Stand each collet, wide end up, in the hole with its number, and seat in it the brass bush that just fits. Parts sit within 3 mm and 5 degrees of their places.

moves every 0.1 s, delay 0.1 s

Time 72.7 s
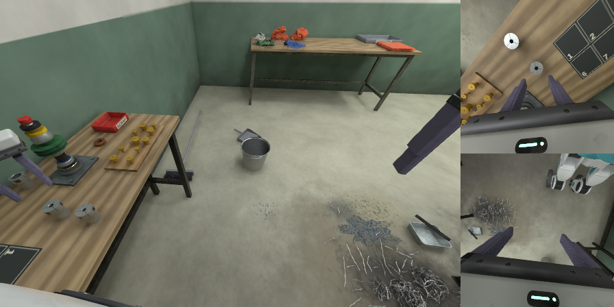C544 R591556295500600500402500521128e628506232 L359605320500600500435500424058e363536245

L509521492
L509527491
L506527495
L503524498
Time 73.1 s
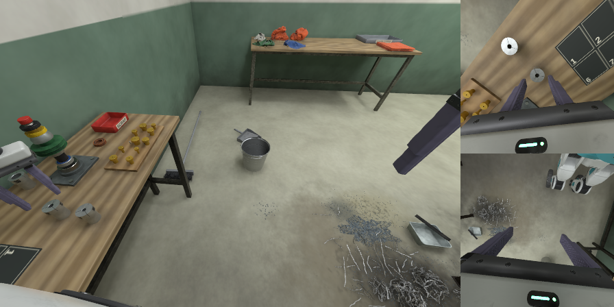C544 R591556295500600500402500521128e628506232 L363616317500600500435500424058e363535243

L501520500
L500516500
L500508500
L500502500
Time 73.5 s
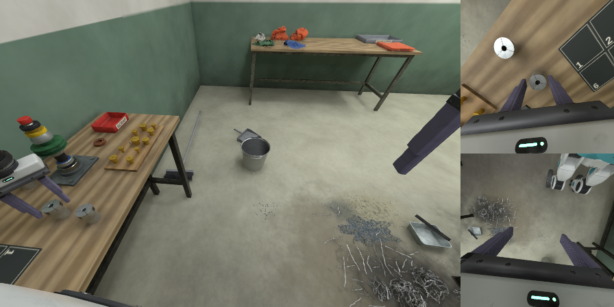C544 R591556295500600500402500521128e628506232 L364623317500600500435500424058e363536245

hold
L500500500500500500460
L500500500500500500460
L500500500500500500460
L500500500500500500460
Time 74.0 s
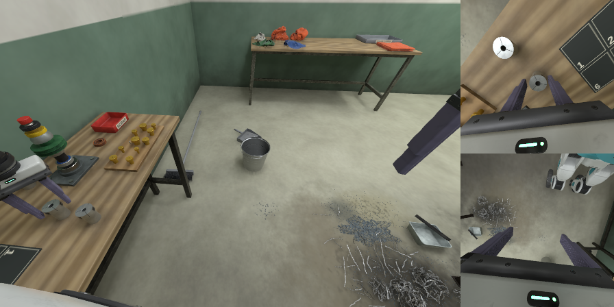C544 R591556295500600500402500521128e628506232 L364623317500600500435500424043e363536245

L500500500500500500490
L500500500500500500490
L500500500500500500490
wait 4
L500490500
L500478500
L498464498
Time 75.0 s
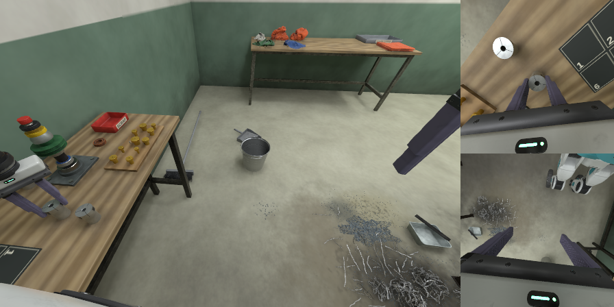C544 R591556295500600500402500521128e628506232 L364621316500600500435500424043e364535243

L496455493
L489460482e498503479
L482472471e501503471
L477485463
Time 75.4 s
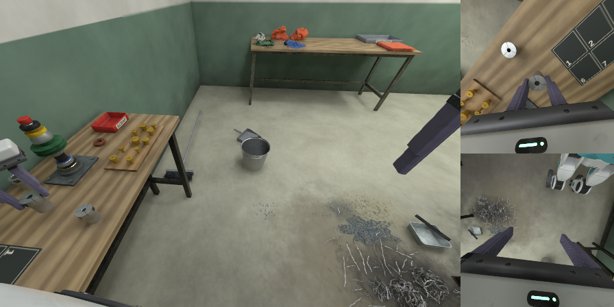C544 R591556295500600500402500521128e628506232 L360604311500600500435500424043e363536234

L474493458
L473497457
L474498457
L475498458e509500467
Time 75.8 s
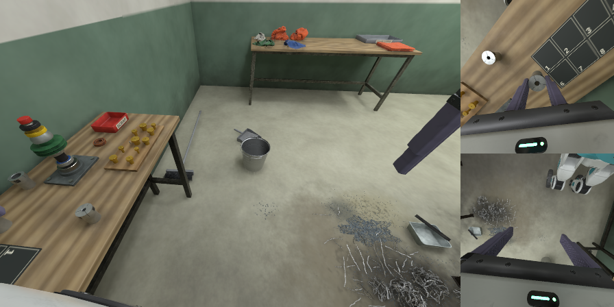C544 R591555295500600500402500521128e628506232 L348602292500600500435500424043e366534217

L476498462e509502472
L482499472e506501483
L489499481
L495498491
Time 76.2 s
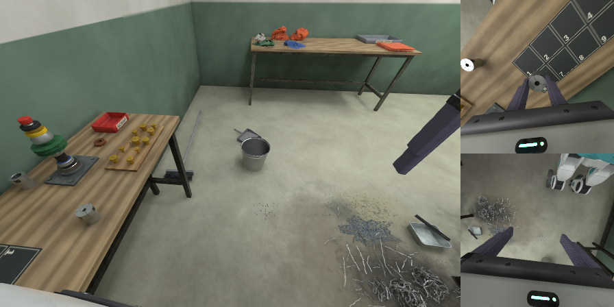C544 R591556295500600500402500521128e628506232 L339602278501600500435501424043e369535208

L498498497
hold
hold
B499500501
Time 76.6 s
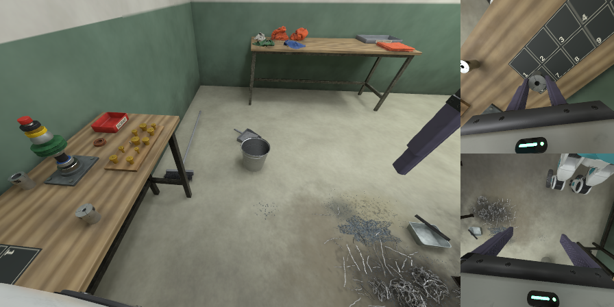C544 R591556295500600500402500521128e628506232 L338602276500600500435500424043e369535208

B496500507
B491500517
B485500529
R499499499 L500498498 B479499541
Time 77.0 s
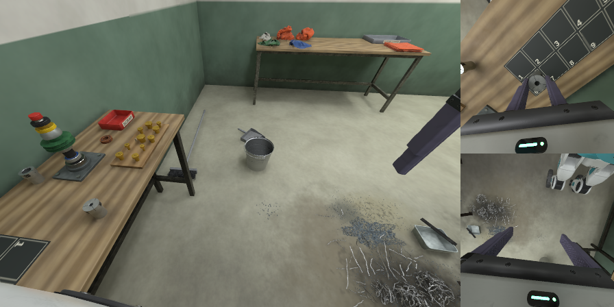C544 R591556295500600500402500521128e628506232 L338602276500600500435500424043e369535208

L500498498 B473498552
R500500500 L500498498 B469498560
B465498566
L500498499 B463498571
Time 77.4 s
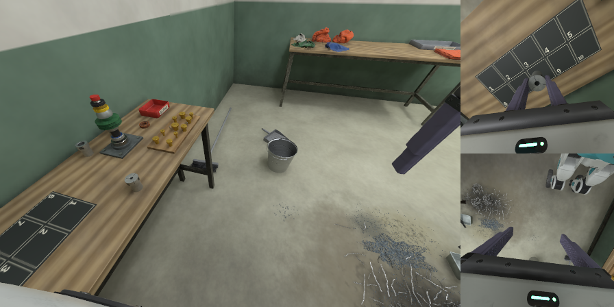C544 R591556296500600500402500521128e628506233 L338602276500600500435500424043e369535207

L500498499 B462498574
B462497575
B463497573
B464498569
